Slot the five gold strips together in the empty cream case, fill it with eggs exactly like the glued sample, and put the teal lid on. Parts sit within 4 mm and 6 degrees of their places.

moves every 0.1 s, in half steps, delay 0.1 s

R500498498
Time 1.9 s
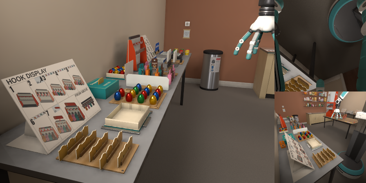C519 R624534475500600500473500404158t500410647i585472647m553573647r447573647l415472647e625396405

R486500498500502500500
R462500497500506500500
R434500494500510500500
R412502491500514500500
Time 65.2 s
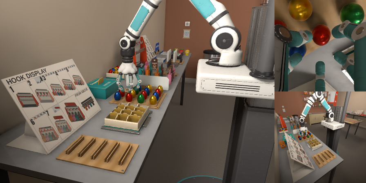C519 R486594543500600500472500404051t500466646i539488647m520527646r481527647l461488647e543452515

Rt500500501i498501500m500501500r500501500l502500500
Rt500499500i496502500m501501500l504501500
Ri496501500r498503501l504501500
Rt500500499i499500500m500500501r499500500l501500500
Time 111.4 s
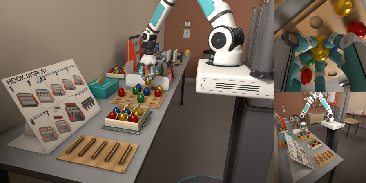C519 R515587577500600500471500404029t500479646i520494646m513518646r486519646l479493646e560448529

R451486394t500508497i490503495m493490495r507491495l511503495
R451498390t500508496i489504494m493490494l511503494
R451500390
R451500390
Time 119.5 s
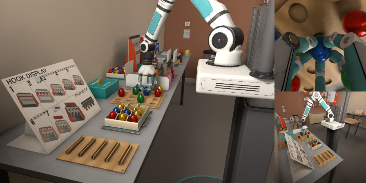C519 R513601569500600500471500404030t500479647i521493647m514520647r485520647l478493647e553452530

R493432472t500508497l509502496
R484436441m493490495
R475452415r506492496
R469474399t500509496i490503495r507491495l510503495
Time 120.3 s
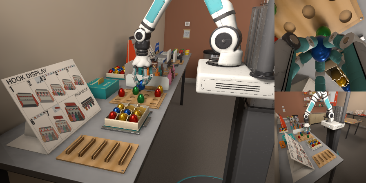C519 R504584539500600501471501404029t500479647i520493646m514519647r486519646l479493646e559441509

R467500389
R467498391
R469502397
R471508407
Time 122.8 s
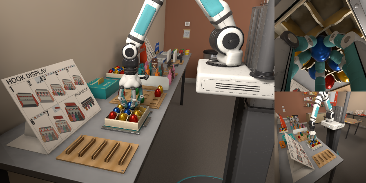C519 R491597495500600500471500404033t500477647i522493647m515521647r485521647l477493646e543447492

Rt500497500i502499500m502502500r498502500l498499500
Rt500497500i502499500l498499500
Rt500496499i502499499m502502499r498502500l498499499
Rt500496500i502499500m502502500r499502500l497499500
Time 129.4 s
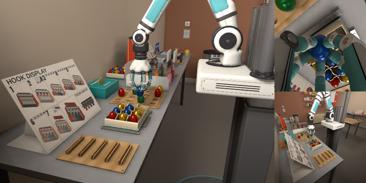C519 R502584510500600501471501404029t500478646i520494647m513518646r487519646l478494646e561438497

R500522420
R502536440
R501544468
R500544490
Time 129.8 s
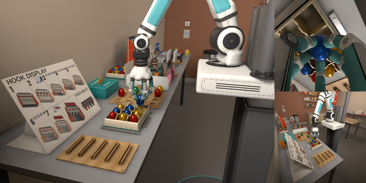C519 R503587493500600501471501404029t500478646i520494647m513518646r487519646l478494646e557440491

R502536500
R502524502
R502512502
Rm492491494l513502494
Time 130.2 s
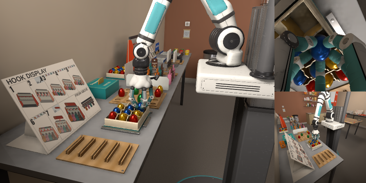C519 R503597490500600500471500404029t500478646i520494647m513518646r487519646l478494646e549444490

hold
hold
hold
hold
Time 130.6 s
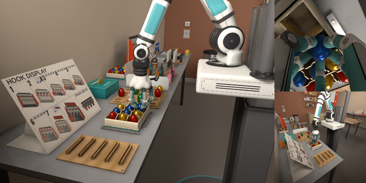C519 R503597490500600500471500404029t500478646i520494647m513518646r486518646l478493647e549444490

R502498504
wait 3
Rt500497499i502499500m501502500r499502500l498499500
hold
Rt500497499i502499500m501502500r499502500l498499500
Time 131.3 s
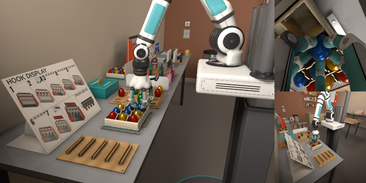C519 R503597491500600500471500404030t500477646i520494647m513518646r486519647l478493647e549444491

Rt500496500i502499500m501502500r499502500l498499500
Rt500494501i502499500m502502500l498499500
Ri502499500r499502500l498499500
Ri502499500m502502500r498502500l498499500
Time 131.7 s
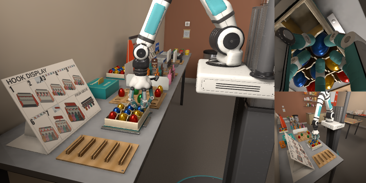C519 R503597491500600500471500404037t500472646i523493647m515521646r485521647l475492647e549444491

Ri502499500m502503501r498502500l497499500
Ri502499500r498503500
Ri502499500m502502500r499502500l497499500
Ri502499500
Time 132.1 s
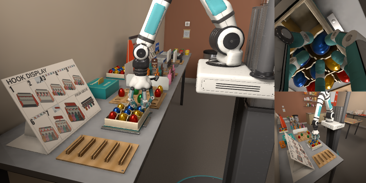C519 R503597491500600500471500404043t500469646i525492647m517523647r483523647l473491647e549444491

Ri502500500m501501500l499500500
R502496502t500499500i504499499m501502500r499501500l498500500
R502482504t500497500i505499499m502503500r498503500l497499500
R500466510
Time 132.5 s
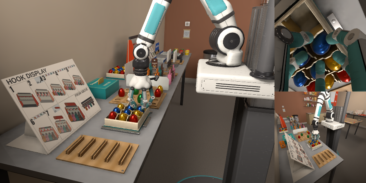C519 R503597491500600500472500404046t500469646i528491647m518525646r482525647l470491647e549444491

R491464534i503499500
R480472561
R469484587
R465492605
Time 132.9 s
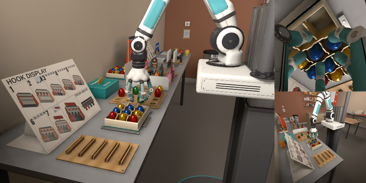C519 R499590500500600500471500404051t500466646i532490646m520527646r480527647l468490647e554441494

R463498615
R460498617
R460498619
R460498619
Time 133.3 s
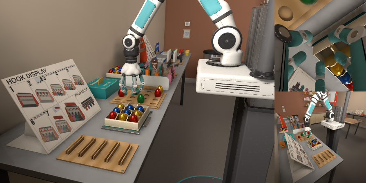C519 R490590525500600499471499404051t500466646i532490646m520527646r480527647l468490647e549445504

R460498617
R461500615
R465504605
R469506591
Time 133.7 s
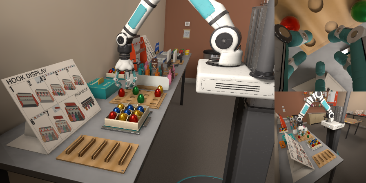C519 R480590551500600499472500404051t500466646i532490646m520527646r480527647l468490647e543452516

R478514567
R487518542
R495512518
R500502504
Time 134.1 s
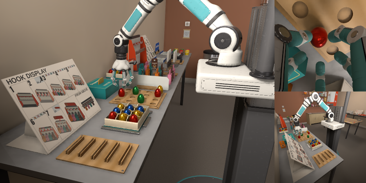C519 R476593564500600500471500404051t500466646i532490646m520527646r480527647l468490647e539460524

hold
hold
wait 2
R500498498
hold
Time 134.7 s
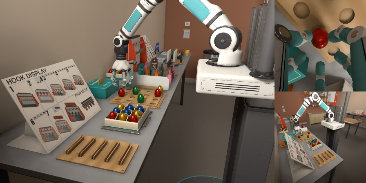C519 R476594564500600500471500404051t500466646i532490646m520527646r480527647l468490647e538460525

hold
hold
R502518498t500503500i497501500m498498500r502497500l504501500
R500538500t500505500i496501500m497496500r503496500l505502500
R500542500r503496500l505502500
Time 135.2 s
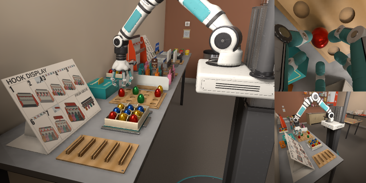C519 R475595564500600500471500404051t500467646i531490646m520527646r481527647l469490647e538461525

R502534500t500504500i496501500m497496500r503496500l505502500
R502518500t500504500i496501500m497496500r503496500l505502500
R502504500t500504500i496501500m497496500r503496500l505502500
Rt500504500i496502500m497496500r503496500l506502500
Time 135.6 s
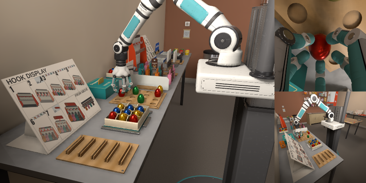C519 R475603564500600500471500404039t500472646i527491646m516522647r484522647l475492647e534465527

Rt500504500i496502500m497496500r503496500l506501500
R502496500t500505500i496502500m497496500r503496500l503501500
R502482500t500501500i499500500m499499499r501498499l503501499
R502464498t500503498i495501497m496495497r504495497l508502496
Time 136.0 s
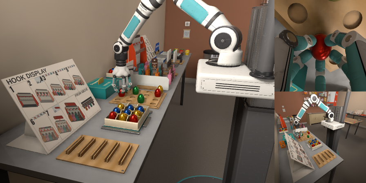C519 R475603564500600500471500404031t500476647i523493647m514519647r486519647l478493648e535465527

R502444492t500507496i490503495m493491494r507491494l512504494
R505432480t500509495i488504493m492489493r508490493l514504492
R507432452t500508496i489504495r507490494l513504493
R510442422
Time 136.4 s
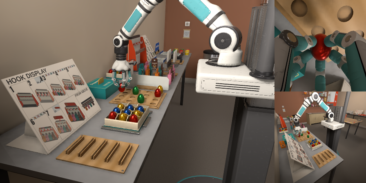C519 R475594562500600500471500404029t500477646i522493646m514519646r487518646l480494647e539459523

R513464398i489503495
R515486386
R516498382r507491495
R513500384
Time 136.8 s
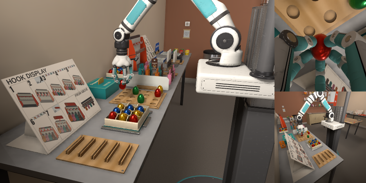C519 R478584541500600501471501404029t500477646i522493646m513518646r487517646l480494647e545449511

R513504394
R513510406
R512524426
R510536446
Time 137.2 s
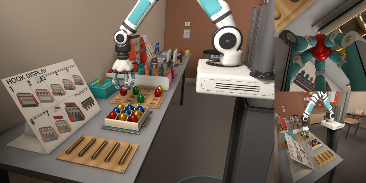C519 R481585517500600501471501404029t500477646i522493646m513518646r487517646l480494647e547446501

R505542472
R502542492
R504534502
R504524502
